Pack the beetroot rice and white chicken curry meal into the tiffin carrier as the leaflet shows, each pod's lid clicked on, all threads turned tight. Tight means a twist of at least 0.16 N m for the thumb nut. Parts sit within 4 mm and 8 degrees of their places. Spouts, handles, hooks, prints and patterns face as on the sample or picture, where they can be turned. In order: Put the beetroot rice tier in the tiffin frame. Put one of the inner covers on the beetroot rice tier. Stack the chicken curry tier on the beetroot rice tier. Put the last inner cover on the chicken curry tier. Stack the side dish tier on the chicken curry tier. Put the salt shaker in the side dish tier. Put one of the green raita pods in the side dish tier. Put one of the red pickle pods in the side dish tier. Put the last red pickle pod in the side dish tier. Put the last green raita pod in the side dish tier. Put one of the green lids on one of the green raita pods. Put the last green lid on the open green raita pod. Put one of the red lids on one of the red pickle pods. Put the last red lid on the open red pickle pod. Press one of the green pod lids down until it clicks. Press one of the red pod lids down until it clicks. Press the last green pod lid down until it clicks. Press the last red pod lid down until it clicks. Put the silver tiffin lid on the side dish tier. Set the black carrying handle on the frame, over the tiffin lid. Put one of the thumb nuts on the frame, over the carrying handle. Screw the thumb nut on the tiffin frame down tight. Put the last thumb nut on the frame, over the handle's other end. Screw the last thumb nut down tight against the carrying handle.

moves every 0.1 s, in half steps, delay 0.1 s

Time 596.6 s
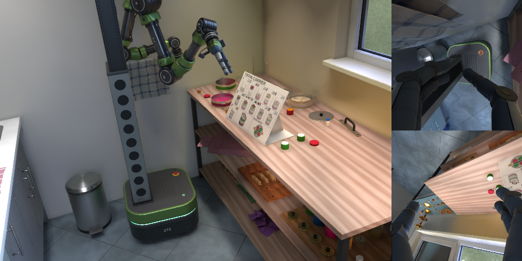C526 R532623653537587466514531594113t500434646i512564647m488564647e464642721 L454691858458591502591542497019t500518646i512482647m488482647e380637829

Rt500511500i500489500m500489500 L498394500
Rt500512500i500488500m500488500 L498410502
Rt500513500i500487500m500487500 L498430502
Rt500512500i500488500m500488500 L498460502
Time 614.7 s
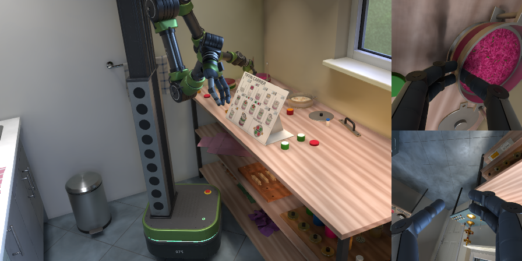C526 R521623569522586455547531583036t500473645i512526647m488526647e481642657 L592723890527595517579468553000t500507644i512494646m488494646e510636817

L498498498
hold
hold
hold
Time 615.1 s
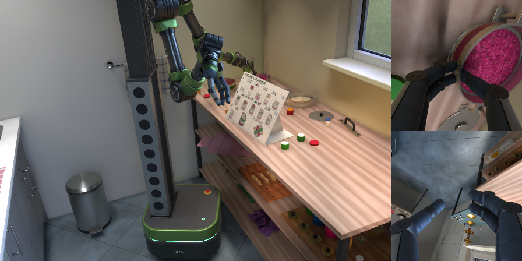C526 R520623569522586455547531583036t500473645i512526647m488526647e481642657 L592724890527595517579468553000t500507644i512494645m488494646e511635817

L497500497500500500500t500479488i500517492m500517492
Lt500499500i500501500m500501500
Lt500501500i500498500m500499500
L497498497t500502500i500497500m500497500
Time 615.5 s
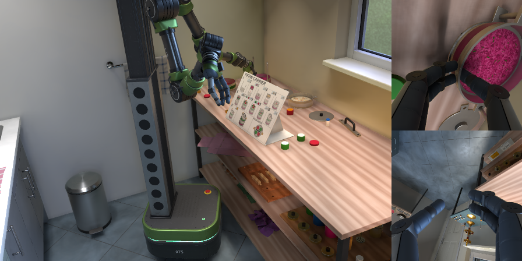C526 R521623569522586455547531583036t500473645i512526647m488526647e481642657 L592724890526595517579469553000t500508645i512494646m488494646e511635817

L498490498t500502499i500496500m500496500
L498480498t500507499i500492500m500491500
L498460492498504502500t500511500i500490501m500489501
L498444480497508505500i500491501
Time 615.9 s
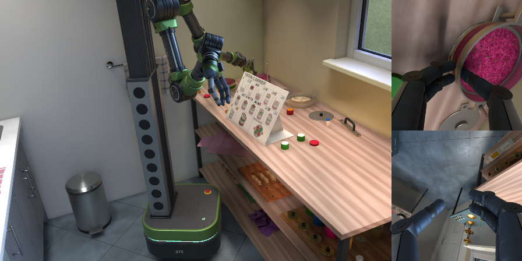C526 R521623569522586455547531583036t500473645i512526647m488526647e481642657 L592723890527595517579468553006t500513645i512489646m488489646e510636816

L496438454495514507500t500505501
L495442428494522511500t500501500
L495456399493528514500
L497468382493532516500
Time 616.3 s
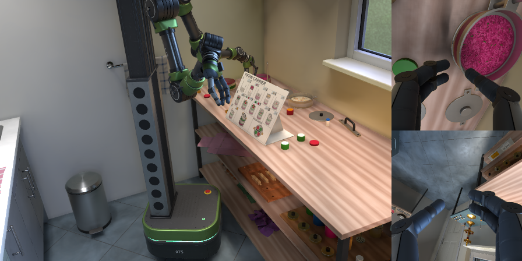C526 R520623569522586455547531583036t500473645i512526647m488526647e481642657 L592713883524596513584473547024t500521646i512481647m488481647e505639810

L496482370494534518500
L496492366494534518500
L496504366494534518500
L496514368494534518500
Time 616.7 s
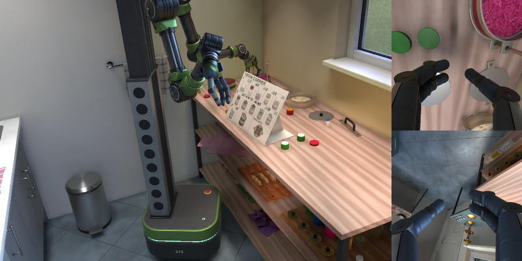C526 R521623569522586455547531583036t500473645i512526647m488526647e481642657 L591709860515599505594484530023t500521645i512480647m488481647e499643800

L496524376496534517500
L496532388496530517500
L496536415497524513500
L498532443498518509500
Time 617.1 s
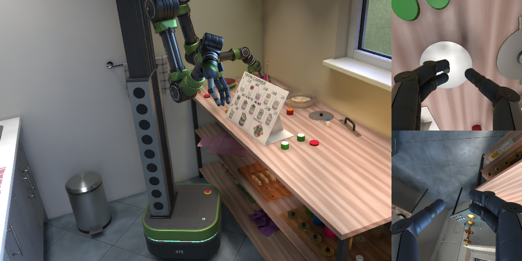C526 R520623568522586455547531583036t500473645i512526647m488526647e481642657 L591713838505600501599495510023t500521645i512480647m488481647e496644794

L498520472499510504500
L498508490498504502500
hold
hold
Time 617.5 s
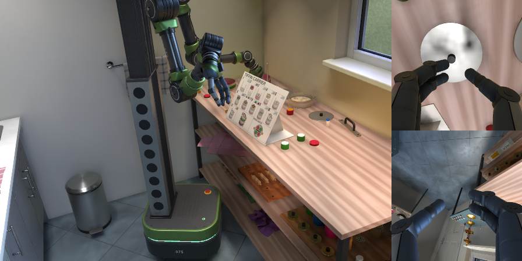C526 R521623568522587455547531583036t500473645i512526647m488526647e481642657 L590717830500600500600500502023t500521645i512480647m488481647e496644794

L500498500
hold
L498510500
L492528500
L487550499
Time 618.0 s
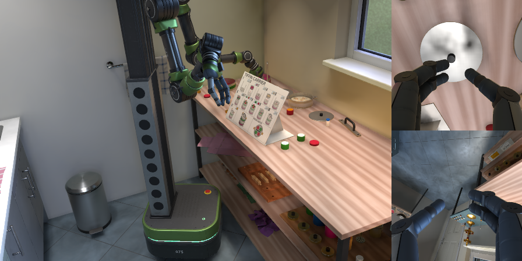C526 R520623568522586455547531583036t500473645i512526647m488526647e481642657 L591718830500600500600500502023t500521645i512480647m488481647e496644794

L485568499
L490566500
L494550501
L496528499
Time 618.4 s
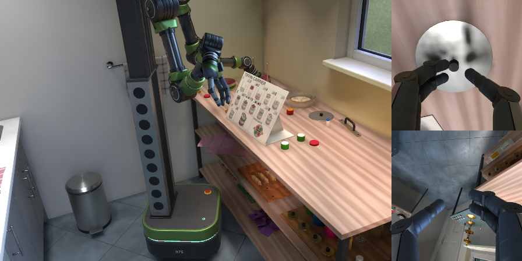C526 R520623569522587455547531583036t500473645i512526647m488526647e481642657 L589728830500600500600500502023t500521645i512480647m488481647e498644794

hold
L498502500
hold
Lm500499500
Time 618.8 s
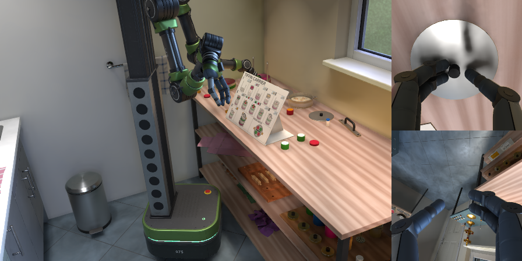C526 R520623568522586455547531583036t500473645i512526647m488526647e481642657 L589732830500600500600500503023t500521645i512480647m488481647e499643795

hold
Lt500496500i500505500m500505500
L498502500500502500500
Lt500496500
Lt500496500i500505500m500505500
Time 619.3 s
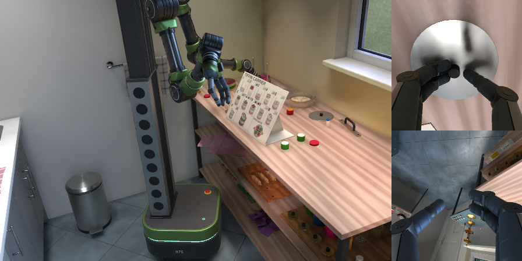C526 R520623568522587455547531583036t500473645i512526647m488526647e481642657 L589732830500600500600500502017t500518645i512483647m488484647e499643795

Lt500496500i500501500m500505500
Lt500496500i500499500m500505500
Lt500496500i500499500m500501500
Lt500501500i500501500
L498498500t500493497i500508497m500507497
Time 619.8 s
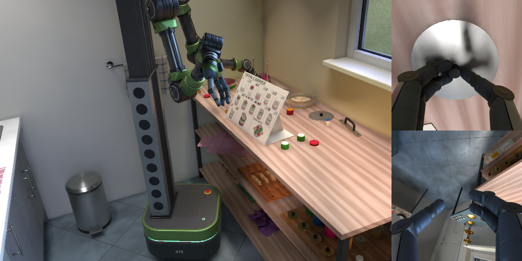C526 R520623568522587455547531583036t500473645i512526647m488526647e481642657 L589732830500600500600500502011t500513645i512484647m488487647e499643795

L498490500t500486494i500514495m500513495
L501472504500498500500t500481490i500517493m500517493
L504448507m500514494
L507424515t500482491
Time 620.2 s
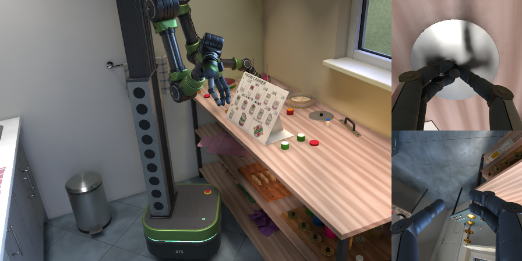C526 R521623569522586455547531583036t500473645i512526647m488526647e481642657 L589729830500600500600500502006t500511644i512486646m488491646e498643795

L513404524i500517493
L520390535t500483492
L527382541
L531380547
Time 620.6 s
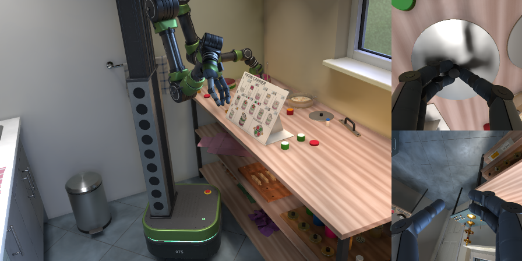C526 R520623568522586455547531583036t500473645i512526647m488526647e481642657 L592712834500600500600500503006t500511644i512486646m488491646e498644795

L533378550
L534378554
L536378554
L536382554
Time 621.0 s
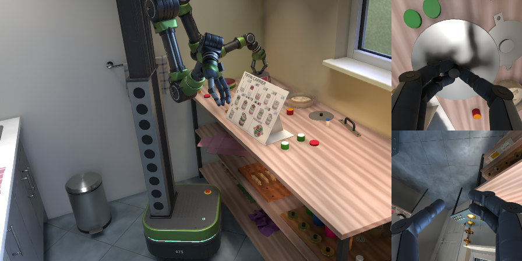C526 R521623569522586455547531583036t500473645i512526647m488526647e481642657 L598690843500600500600500502006t500511644i512486646m488491646e504641800

L534388554
L531406549
L525432540
L516460525
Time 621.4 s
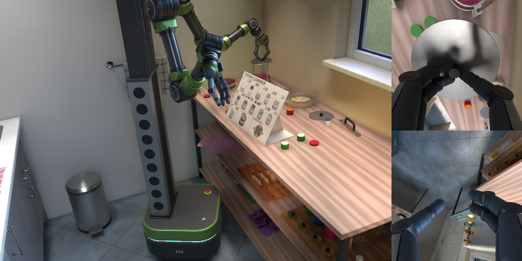C526 R521623569522586455547531583036t500473645i512526647m488526647e481642657 L604672853500600500600500503006t500511644i512486646m488491646e514637807

hold
hold
hold
hold
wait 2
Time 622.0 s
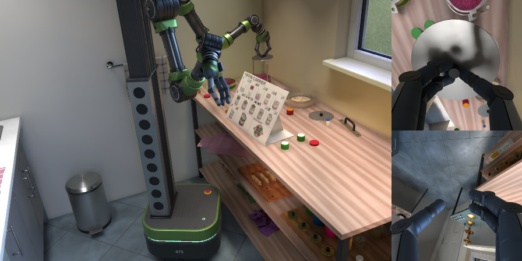C526 R520623569522586455547531583036t500473645i512526647m488526647e481642657 L606668855500600500600500503006t500511644i512486646m488491646e518635810

L498500500
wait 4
R498504498 L498504500
R498514500e502514500 L498514500e500514500
R496526501e502528500 L498526498e500528500
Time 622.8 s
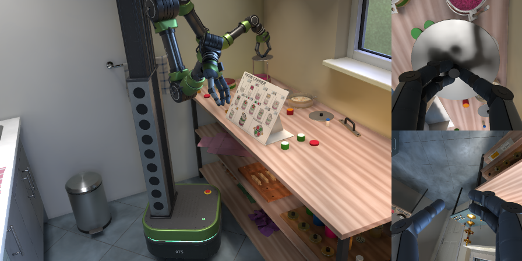C526 R521623569522586455547531583036t500473645i512526647m488526647e481642657 L606669855500600500600500503006t500511644i512486646m488491646e518635810

R496538501e502542498 L498538498e500542500
R498548498e500548500 L498546498e500548500
R498560498e497552505 L498556500e500550500
R498560500e497552505 L498558500e500552500
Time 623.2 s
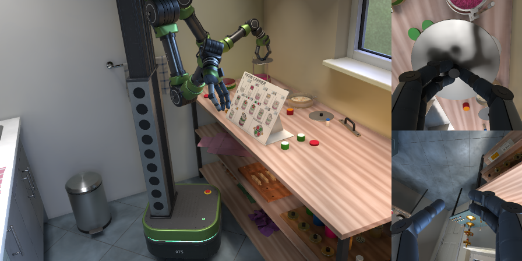C526 R520629569522586455547531583036t500473645i512526647m488526647e481648657 L606675855500600500600500503006t500511644i512486646m488491646e518641810

R498556500e497552505 L498556500e500550500
R498552500e500550502 L498550500e500550500
R498548498e502550498 L498546500e500550500
R496548499e502550498 L498546500e500550502
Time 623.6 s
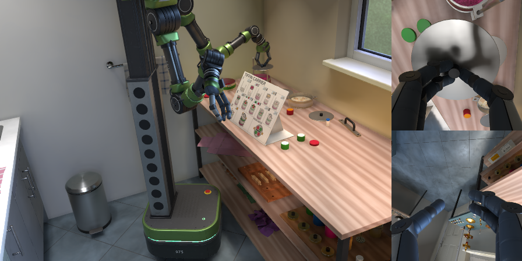C526 R521640569522586455547531583036t500473645i512526647m488526647e480658658 L606686855500600500600500503006t500511644i512486646m488491646e517650810

R496548499e502550500 L498548500e500550500
R498548500e502550500 L498546498e500550500
R498550500e502550500 L498548498e500550500
R498550500e500550500 L498548498t500484492i500518492e500550500
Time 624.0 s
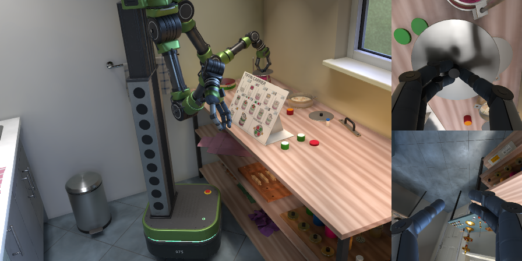C526 R520649569522586455547531583036t500473645i512526647m488526647e480667658 L606695855500600500600500503006t500511644i512486646m488491646e517659810

R498548500e502550500 L498546500e502548502
R498548500e502550500 L498546500e502548502
R498548500e502550498 L498546500e502550502
R498552498e500550500 L498550500e500550500
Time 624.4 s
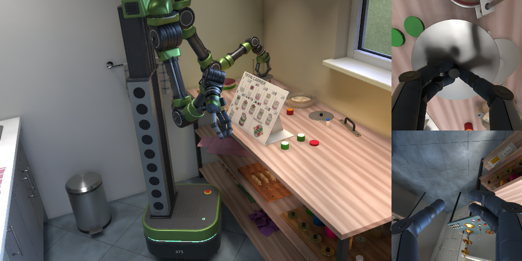C526 R520658569522586455547531583036t500473645i512526647m488526647e480676658 L606704855500600500600500503006t500511644i512486646m488491646e517668810

R498550498e500550500 L498548500e500550500
R498548498e502550500 L498548500e500548500
R498548500e502550500 L498546498e500550500
R498548500e502550500 L498546498e500550500
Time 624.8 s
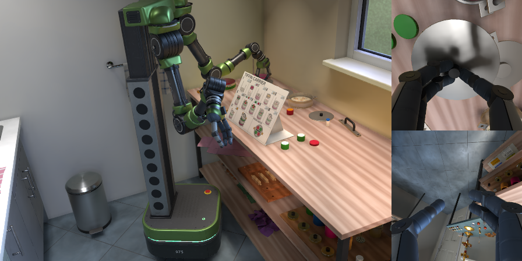C526 R520667569522586455547531583036t500473645i512526647m488526647e480685658 L606713855500600500600500503006t500511644i512486646m488491646e517677810

R498546500e502550498 L498546498e502550502
R496540501e505548493 L498540500e502548502
R498530500e507540492 L498528500e505540503
R498518498e505526495 L500516500e502526502
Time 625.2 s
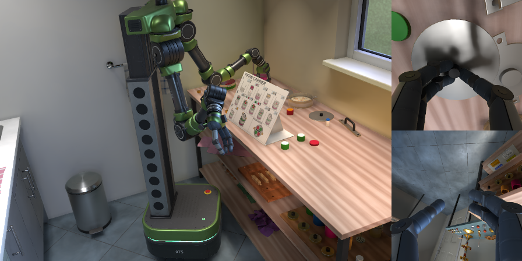C526 R520676569522586455547531583036t500473645i512526647m488526647e480694658 L606722855500600500600500503006t500511644i512486646m488491646e517686810

hold
hold
hold
L491480506
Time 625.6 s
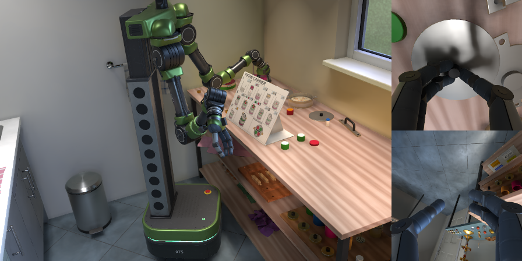C526 R520678569522586455547531583036t500473645i512526647m488526647e481697657 L606724855500600500600500503006t500511644i512486646m488491646e518690810

L481458514
R498500500 L462432533
L444424553
L431428576
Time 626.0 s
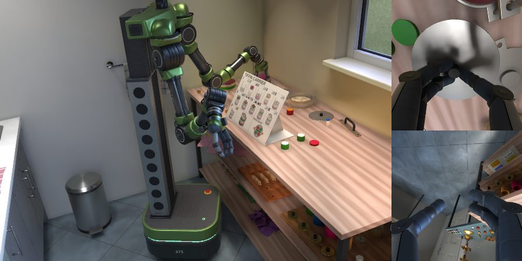C526 R521678569522586455547531583036t500473645i512526647m488526647e481697657 L602716858500600500600500503006t500511644i512486646m488491646e518689811

L432442594
L452462611
L479478619
L516494621
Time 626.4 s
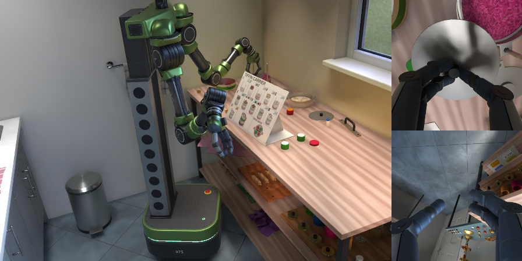C526 R520678569522586455547531583036t500473645i512526647m488526647e481697657 L592706876500600500600500503006t500511644i512486646m488491646e517687819

L547506615500500500500
L574522597
L582534578
L566540551
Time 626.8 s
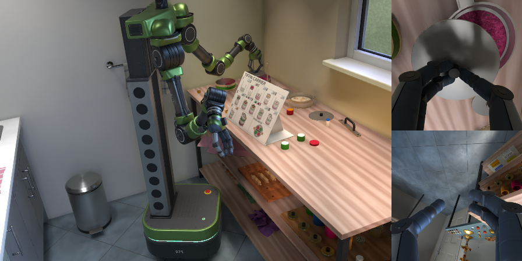C526 R520678569522586455547531583036t500473645i512526647m488526647e481697657 L601709896499600499600501502006t500511644i512486646m488491646e525675833

L545536529
L521524512
L509510502
hold
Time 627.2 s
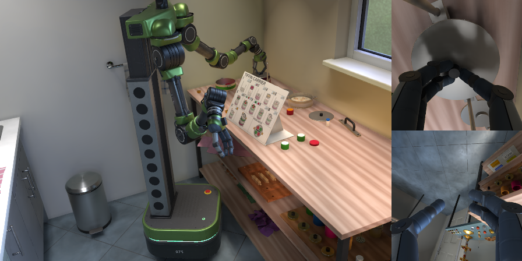C526 R521678569522586455547531583036t500473645i512526647m488526647e481697657 L608715901499600499600501503006t500511644i512486646m488491646e531666839

hold
hold
Lt500484493i500519491
hold
hold
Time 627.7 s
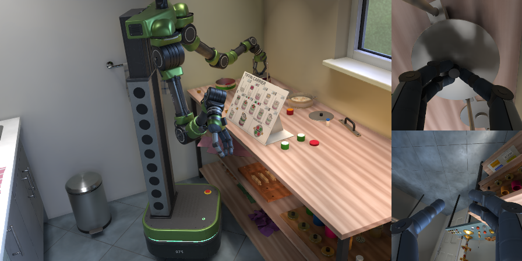C526 R520678569522586455547531583036t500473645i512526647m488526647e481697657 L609715901500600500600500503006t500511644i512486646m488491646e531666839

L498496498
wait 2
L500500498
L501506496498500502500
L501512496
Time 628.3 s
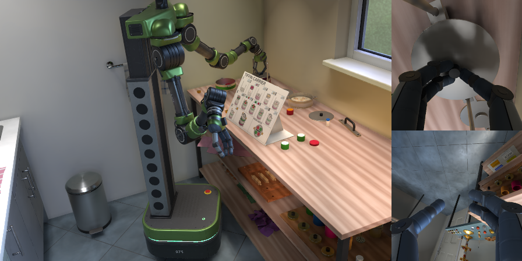C526 R520678569522586455547531583036t500473645i512526647m488526647e481697657 L609715901500600500600500503006t500511644i512486646m488491645e531666839

L499518496
L497526497
L498530498
L498528498
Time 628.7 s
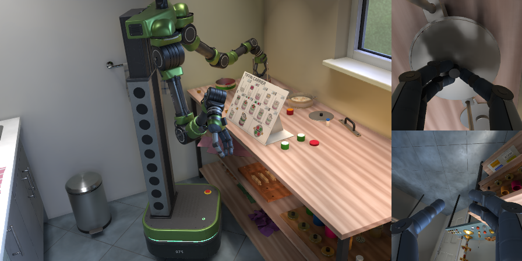C526 R520678569522586455547531583036t500473645i512526647m488526647e481697657 L609718901499600499600501502006t500511644i512486646m488491646e532665839

L500522498
hold
L498502498
L498498498
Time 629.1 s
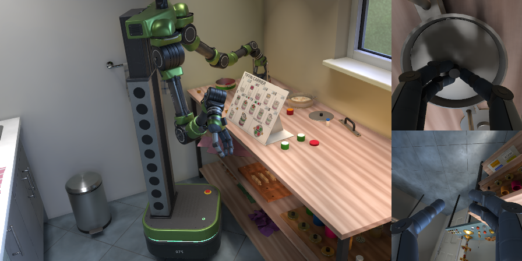C526 R520678569522586455547531583036t500473645i512526647m488526647e481697657 L609723901499600499600501502006t500511644i512487646m488491646e532665839

hold
hold
L498498498500502500500t500492497i500510497m500506498
Lt500501500i500501500m500501500
Lt500501500i500499500m500499500
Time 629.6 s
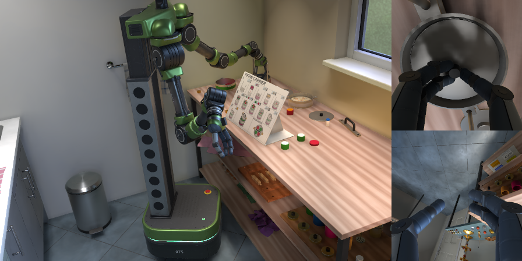C526 R520678569522586455547531583036t500473645i512526647m488526647e481697657 L609723901499600499600501502006t500512644i512486646m488491646e532666839

L498496498t500502500i500497500m500497500
L498488498t500503500i500497500m500496500
L498476498
L495454497
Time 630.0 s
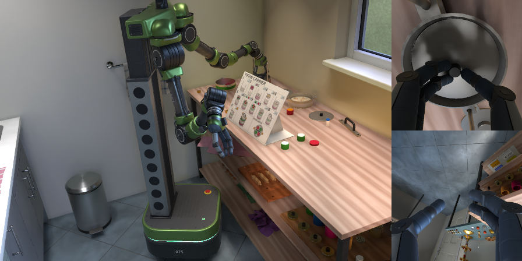C526 R520678569522586455547531583036t500473645i512526647m488526647e481697657 L609722901499600499600501502013t500515645i512483646m488488646e532665839

L488436492500504498500m500497500
L469424480499510496500t500501500m500496500
L448424466501516494500t500502500
L421436447500520492500
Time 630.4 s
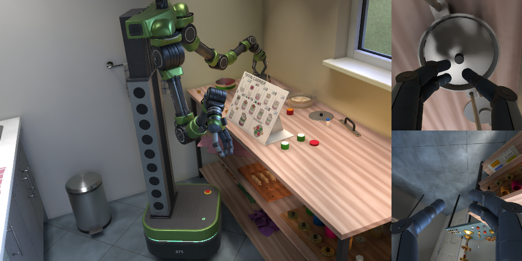C526 R521678569522586455547531583036t500473645i512526647m488526647e481697657 L606711899500600499600500498016t500517645i512483646m488484646e530667838

L402450435498522492500
L390464426498522492500t500501501m500499501
L387476424498522492500
L392496427496522493500
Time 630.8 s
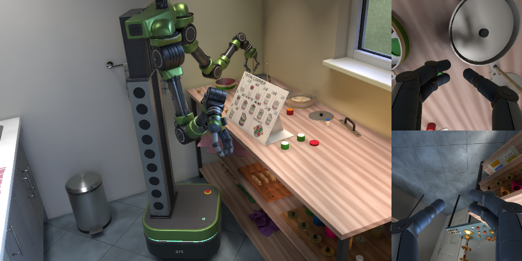C526 R520678569522586455547531583036t500473645i512526647m488526647e481697657 L589703887506600499599494485019t500519645i512483646m488482647e519680831

L402512435496522493500
L426526452497518495500
L454530469497512497500
L478524484498508498500
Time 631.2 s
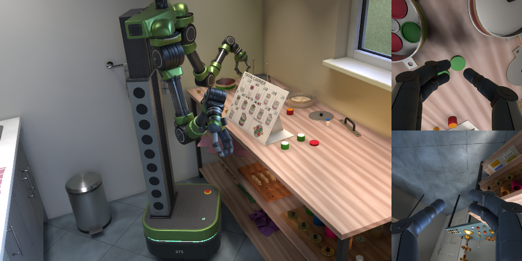C526 R520678569522586455547531583036t500473645i512526647m488526647e481697657 L574705877510599497596489473020t500519646i512483646m488482647e507690822

L490512494
hold
hold
hold
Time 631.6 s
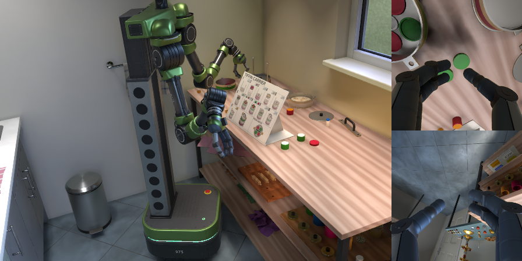C526 R520678569522586455547531583036t500473645i512526647m488526647e481697657 L572707875510599496595489471020t500519646i512483646m488482647e504691820

hold
hold
hold
L498500500
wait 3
B500500497
B498502486
B496504471
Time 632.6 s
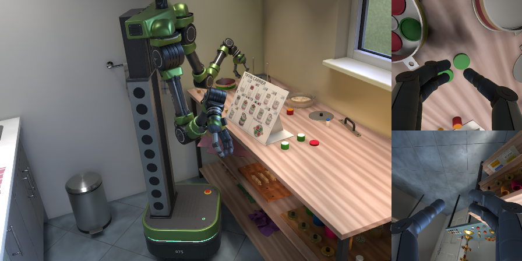C526 R520678568522586455547531583036t500473645i512526647m488526647e481697657 L573707875510599496595489471020t500519646i512483646m488482647e505691820

B493506457
B492507445
B491508436
B490509430
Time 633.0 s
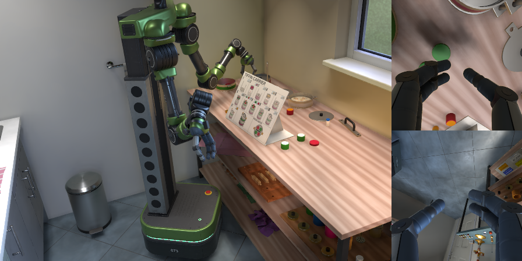C526 R497678564517586453557531576036t500473645i512526647m488526647e469697657 L586707863510599495591489460020t500519646i512483646m488482647e512691816

B489510428
B490510429
B491509433
B492507441
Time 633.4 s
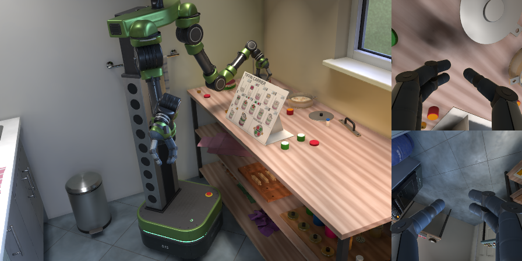C526 R457678564506587450572531563036t500473645i512526647m488526647e448697660 L607707836508599493580489441020t500519646i512483646m488482647e525691806

B493506451
B495504465
B497503479
hold
